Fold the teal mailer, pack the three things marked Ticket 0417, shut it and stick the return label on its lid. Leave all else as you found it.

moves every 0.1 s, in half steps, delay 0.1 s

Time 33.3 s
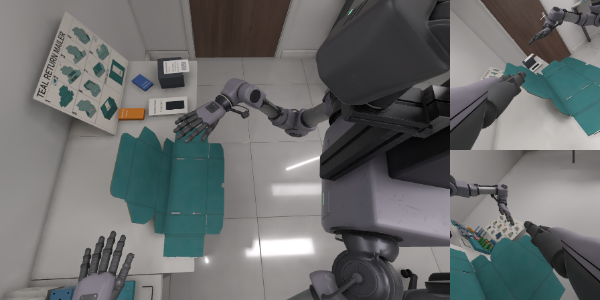C566 R481676338451571449451429449029t556604574i530643597m505653602r480645597l456622585e582703370 L437662234493598520506521402030t555396574i530357597m505346602r480355598l456377585e505665199

hold
L500500500
L498500500
hold
L498500502
hold
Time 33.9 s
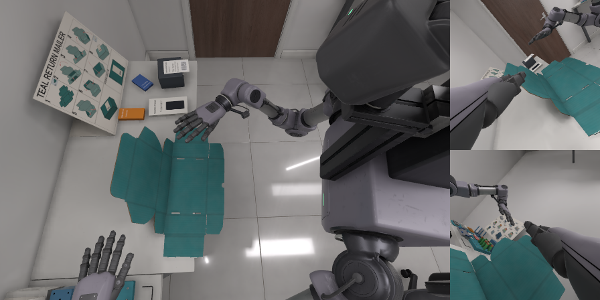C566 R481676338451571449451429449029t556604574i530643597m505653602r480645597l456622585e582703370 L436662234493598520506521402030t555396574i530357597m505346602r480355598l456377585e505665199

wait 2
Lt501501501i500502502m500503503
Lt500506507i499510510m500532521r501512511l501503503
Lt496513514i498516515m500586517r506560523l506528518
Lt487518517i497527520m500606474r509600495l515570510
Lt479519515i498522514m500574444r507587451l516580472
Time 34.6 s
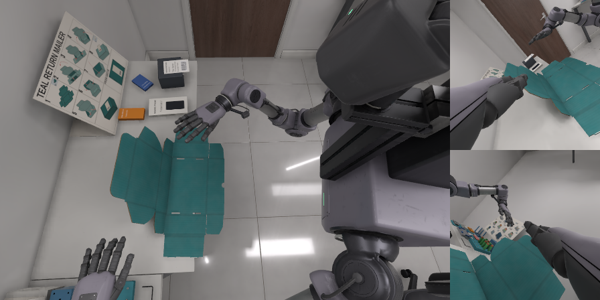C566 R481676338451571449451429449029t556604574i530643597m505653602r480645597l456622585e582703370 L436662234493598520506521402000t553405584i529370610m505411625r484396620l460396600e505665199

Lt484511507m500526448r503543440l510551453
Lt490507502i499506503l502515461
Lt497504500m500499493
Lt498503500m500500497r500500497l500500495
Rt504497501i500498502m500499501 Li500501500
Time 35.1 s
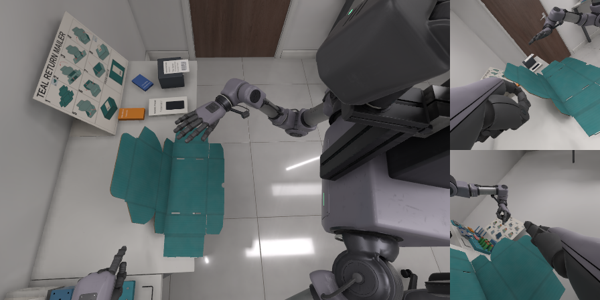C566 R481676338451571449451429449029t556604574i530643597m505653602r480645597l456622585e582703370 L436662234493598520506521402000t533421594i527389621m505460565r489463560l473464556e505665199

Rt518481512i499489511m500492508r500497503 Lm500500499
Rt521453530i497476520m500479517r501488511l501496504
Rt500425544i496468522m500464520r502480517l502490510
Rt457411539i497478514m500465514r503471518l504482516
Rt446429521i498485508m500476507r502480511l503488511
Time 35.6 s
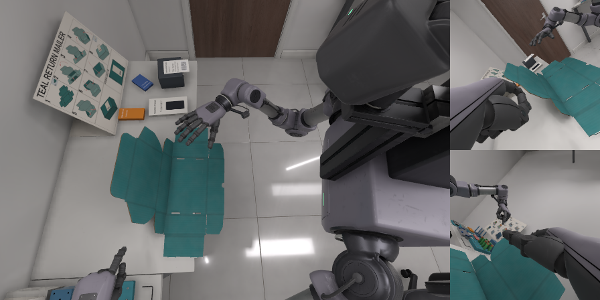C566 R481676338451571449451429449059t571545612i527615620m505623622r482629612l457615593e582703370 L436662234493598520506521402000t533422594i526390621m505460564r489463559l473464555e505665199

Rt456458503m500489502r502484507l502491507
Rt479482497r501491503l501496503
Rt490494498
B496500499
B486502496
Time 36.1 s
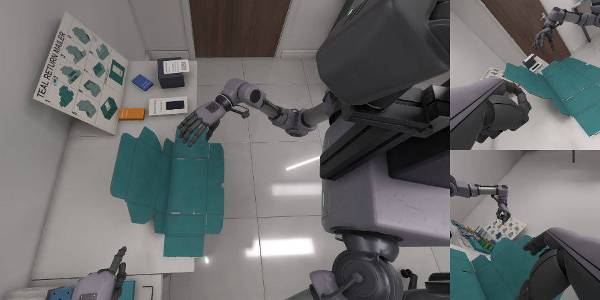C566 R481676338451571449451429449096t517488623i526604625m505607625r484607622l460603603e582703370 L436662234493598520506521402000t533422594i526390621m505460564r489463559l473464555e505665199

B473504491
B459507487
B448508484
B441510482
B438510481
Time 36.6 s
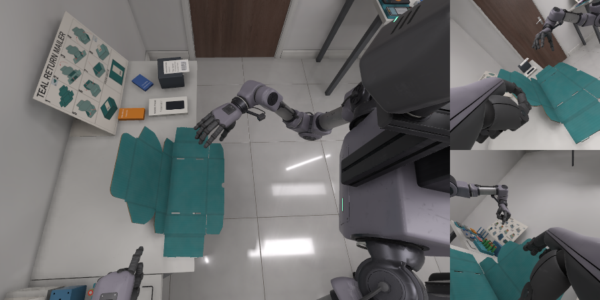C566 R501676336449571451449429451096t515488623i526604625m505607625r484606622l460603603e607703363 L452662234494598520502521402000t533422594i526390621m505460564r489463559l473464555e522665196

B438511481
B442510482
B447509483
B456507486
B468505490
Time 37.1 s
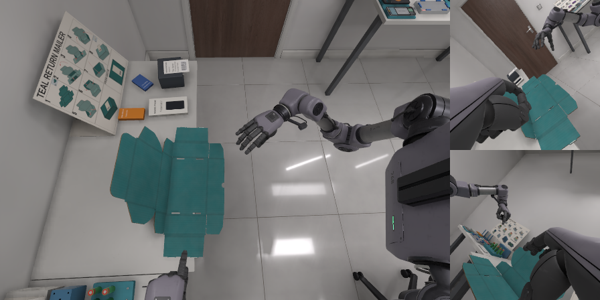C566 R534676330446571455445430455096t515488623i526604625m505607625r484606622l460603603e639703350 L478663232495598521496520402000t533422594i526390621m505460564r489463559l473464555e544665189

B482503495
hold
hold
hold
hold
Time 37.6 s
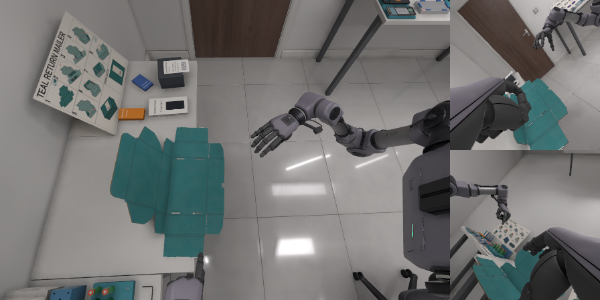C566 R539676329445571455445429455096t515488623i526604625m505607625r484606622l460603603e644703348 L483662231495598521495521402000t533422594i526390621m505460564r489463559l473464555e547665188

hold
hold
hold
hold
R500502500 L500502500
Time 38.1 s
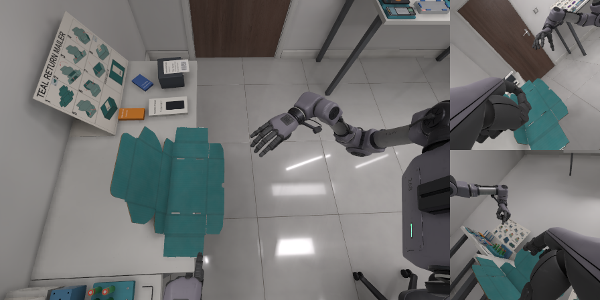C566 R540676329445571455445429455096t515488623i526604625m505607625r484606622l460603603e644703348 L483662231495598521495521402000t533422594i526390621m505460564r489463559l473464555e547665188

R500510500e500510500 L500510500e500510500
R500522500e500522500 L500522500e500522500
R500534500e500536500 L500534500e500534500
R500542500e502540500 L500542500e500542500
R500552500e506544497 L500552500e504548499
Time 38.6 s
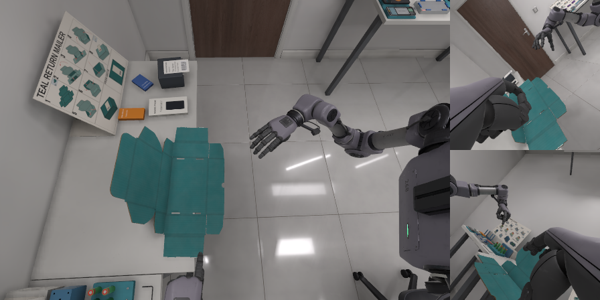C566 R540682329445571455445429455096t515488623i526604625m505607625r484606622l460603603e644710348 L483668231495598521495521402000t533422594i526390621m505460564r489463559l473464555e547671188

R500552500e506544497 L500552500e504548499
R500546500e502544498 L502548500e502544500
R500540500e500540500 L500540500e500542500
R500538500e498542500 L500538500e500540500
R500540500e498542500 L500540500e498542500
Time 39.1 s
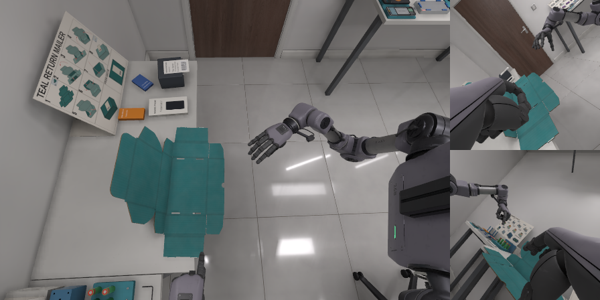C566 R540694329445571455445429455096t515488623i526604625m505607625r484606622l460603603e645721348 L483681231495598521495521402000t533422594i526390621m505460564r489463559l473464555e548683188

R500542500e498542500 L500542500e500542500
R500542500e500542500 L500542500e500542500
R500542500e500542500 L500542500e500542500
R500540500e500542500 L500542500e500542500
R500542500e500542500 L500542500e500542500
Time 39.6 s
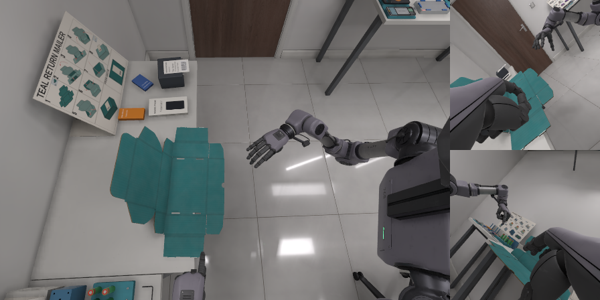C566 R540705329445571455445429455096t515488623i526604625m505607625r484606622l460603603e645732348 L483692231495598521495521402000t533422594i526390621m505460564r489463559l473464555e548694188

R500542500e500540500 L500540500e500540500
R500540500e500542500 L500540500e500540500
R500536500e498542502 L500538500e498540500
R500528500e493540505 L500530500e496536501
R500518500e494528503 L500518500e496524501
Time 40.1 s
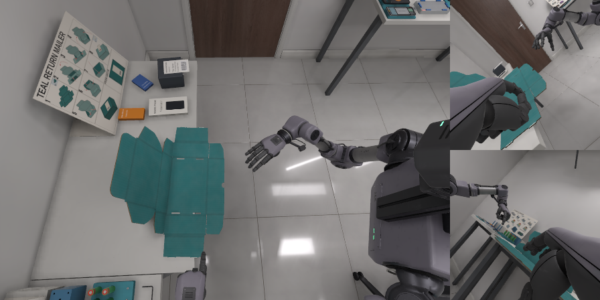C566 R540716329445571455445429455096t515488623i526604625m505607625r484606622l460603603e644743348 L483702231495598521495521402000t533422594i526390621m505460564r489463559l473464555e547705188

hold
hold
hold
hold
hold
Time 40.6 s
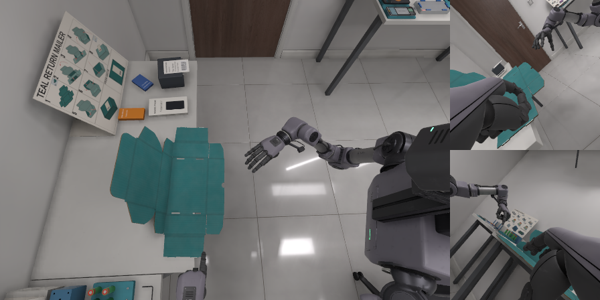C566 R540717329445571455445429455096t515488623i526604625m505607625r484606622l460603603e644745348 L483704231495598521495521402000t533422594i526390621m505460564r489463559l473464555e547706188

hold
hold
L500500500
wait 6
R474484500500500502500 L486508537498498498500
R447468498501498504500 L474516575495494497500
R432458503501498504500 L465516597495494497500
R432458503501498504500 L465516597496494499500
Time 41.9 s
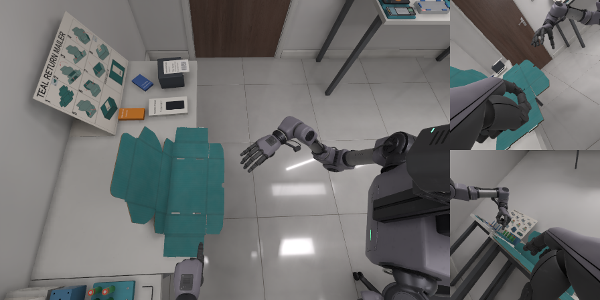C566 R531712328445570455447429455096t515488623i526604625m505606625r484606622l460603603e631744344 L479706244497598519498519402000t533422594i526390621m505460564r489463559l473464555e543707203

R437460500501500506500 L468518592496492499500
R439462498501500506500 L470520590493492497500
R439462498501500504500 L468518590493492497500
R435458500501498504500 L467518595496494499500
R435458500501498506500 L469520586496494499500
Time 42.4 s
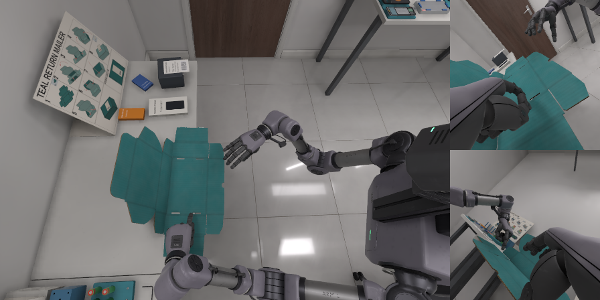C566 R514701328443568454450427454096t515488623i526604625m505606625r484606622l460603603e610737340 L470711268499599514505514401000t533422594i526390621m505460564r489463559l473464555e540702228

R441462499 L476526575496494499500
R463478498 L485526547
L493526521
R502500498 L499526506
L503524504
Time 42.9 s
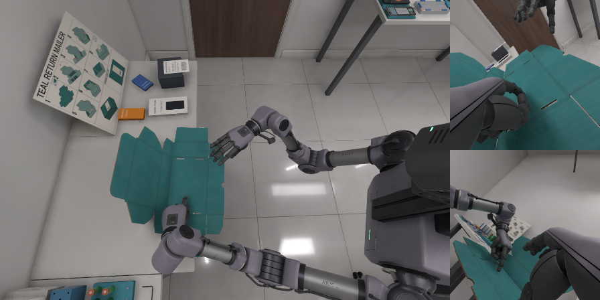C566 R506696328442567454452426453096t515488623i526604625m505606625r484606622l460603603e602732339 L466717279499599513507513401000t533422594i527389621m505460564r489463559l473464555e540699237

R500500500500500502500 L502524502
L503528504
L503528504
Li500505502
L506522501
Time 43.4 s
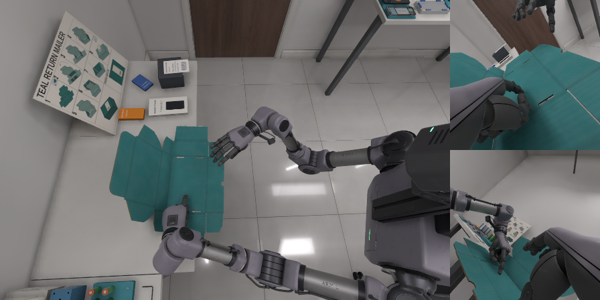C566 R505696328441567454452426453096t515488623i526604625m505606625r484606622l460603603e602732339 L466719279499599516507516402000t533422594i527383618m505460564r489463559l473464555e540700236

hold
Li499508504
Li499509504
hold
R507500503 Li499510505
Li499511505
Li499512505
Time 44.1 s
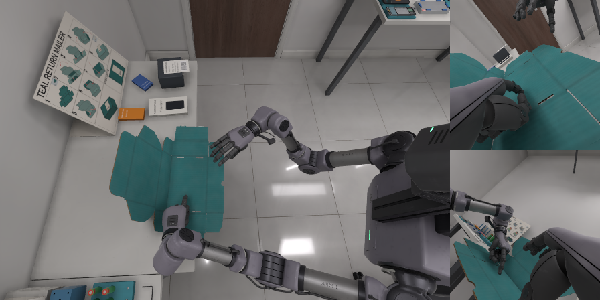C566 R506696328441567454452426453096t515488623i526604625m505606625r484606622l460603603e602733339 L466719279499599517507517402000t533422594i527384619m505460564r489463559l473464555e540701236

R505500503 Li499514506
Li498515506
Li498516506
Li498517505
hold
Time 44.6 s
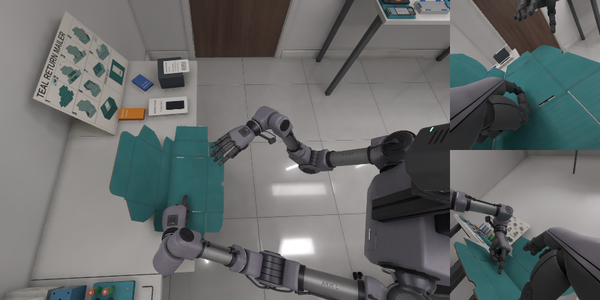C566 R506696328441567454452426453096t515488623i526604625m505606625r484606622l460603603e602733339 L466718280499599517507517402000t533422594i527386620m505460564r489463559l473464555e540701236

Rt500504501i500499500m500499500r500499500l500499500 Li498517505
R504508501t500509501i500496500m500496500r500495500l501497502
R505518503t500512501i499494500m500492500r501492500l501495503 Li498517505
R507524505t500512501i499494499m500490500r501490500l501494503
R507524507t500511500i500494498m500489500r501490500l502493503 Li498518505
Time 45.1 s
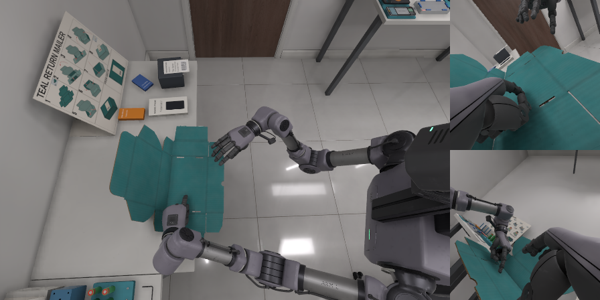C566 R506698329441566454452426453084t515499624i525596627m505600625r484600622l461597606e604734340 L466718280499598517507517402000t533422594i527388620m505460564r489463559l473464555e540700236

R507526507t500511500i499494499m500490500r501490500l502492503
R505526505t500511500i499492500m500490500r501490500l502491502 Li498519505
R505524503t499506500i499490500m500489500r501490500l502491501
R507524503498502500500t499505500i499489500m500489500r501489500
R506522501498502502500t500503500i500495500m500495500r500495500l501495500 Li498519505
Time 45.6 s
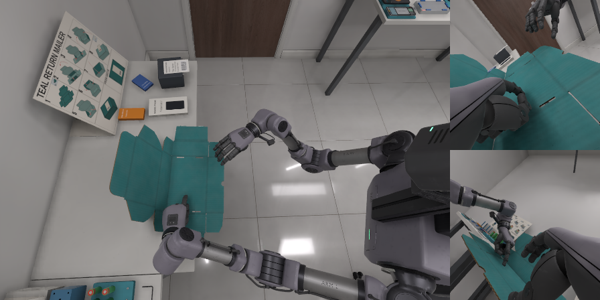C566 R507704330441566454452425453055t515513624i524583625m505583625r486583622l464583609e608736341 L466718280499598518507518402000t533422594i527388621m505460564r489463559l473464555e540700236

R504522499499502504500i500496500m500495500r500496500l501495500
R504522499499502504500t500504500i500497500m500498500 Li498519505
R504522497497502505500t500499500i500499500m500499500r500499500l500499500 Li498520506
R504520497497502505500t500501500i500499500m500499500r500499500l500499500
R503520495497502505500
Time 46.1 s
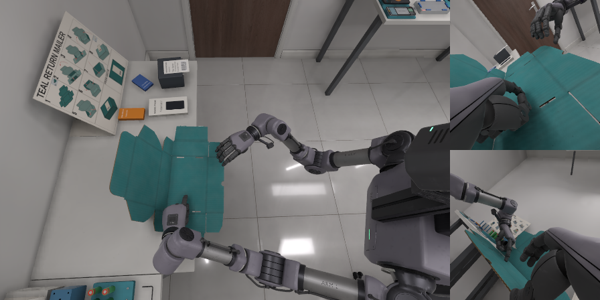C566 R507709330437563454455423456046t515516624i523577625m505578625r486578622l465578609e612738340 L466718280499598518507518402000t533422594i527389621m505460564r489463559l473464555e540700236

R503520495497502505500
R501522496497502505500 Li498520505
R500522498499502504500
R497518496499502504500
R493514495 Li498520505
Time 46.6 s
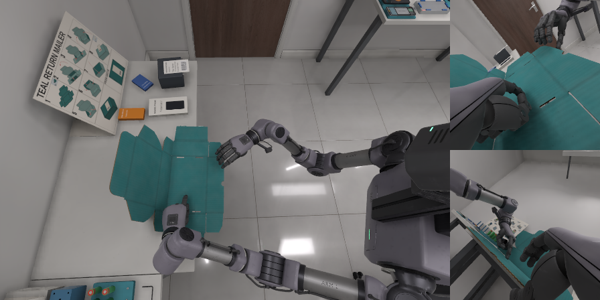C566 R506714330434559454457420458045t515517624i523577625m505577625r487577622l466577609e615740338 L466718280499598518507518402000t533422594i527389621m505460564r489463559l473464555e540700236

R489510496 Li498520505
R486506498 Li498521505
R486504498
R483502497
R485500496
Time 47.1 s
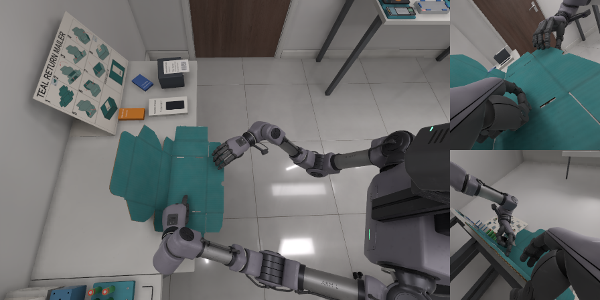C566 R502716329433559454458419459045t515517624i523577625m505577625r487577622l466577609e612739337 L466718280499598518507518402000t533422594i526390621m505460564r489463559l473464555e540700236

R489500496
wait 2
Li498521504
hold
R504502499
hold
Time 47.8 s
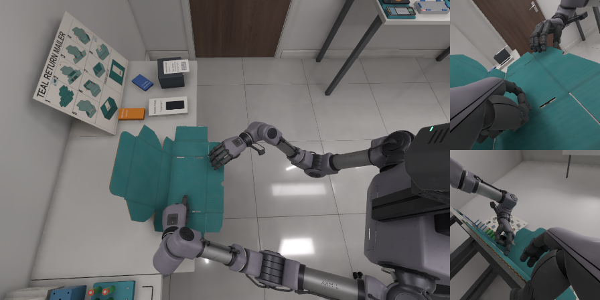C566 R499716329433559454458419459045t515517624i523577625m505577625r487577622l466577609e610738336 L466718280499598518507518402000t533422594i527390621m505460564r489463559l473464555e540700236

R504504497 Li498522505
hold
Li498523505
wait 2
R506488497
R506474497 Li498523506
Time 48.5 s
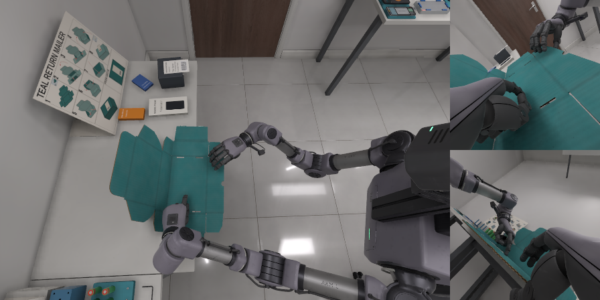C566 R499715328433559454458419459045t515517624i523577625m505577625r487577622l466577609e610738336 L466718280499598518507518402000t533422594i526390621m505460564r489463559l473464555e540700236

R504468497 Li498524506
R502468498
R498468498502500498500 Li498523506
R494468499505498493500
R488466498508496489500 Li498523505
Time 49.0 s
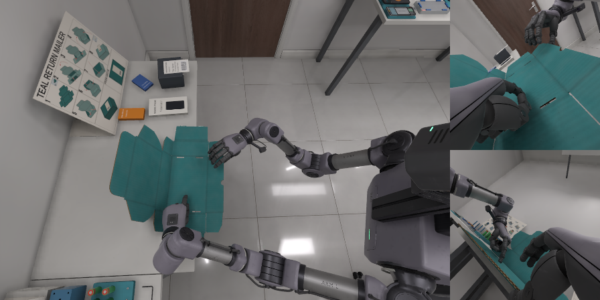C566 R498707328435561455456421457049t516513625i523577625m505577625r487577622l466577609e605735336 L466718280499598518507518402000t533422594i526390622m505460564r489463559l473464555e540700236

R483468497509494482500t499505500 Li498523505
R479474495511492478500t499506499
R479480495514490475500t499508499
R477484496516490475500t499509499
R477488496516490473500t499510499
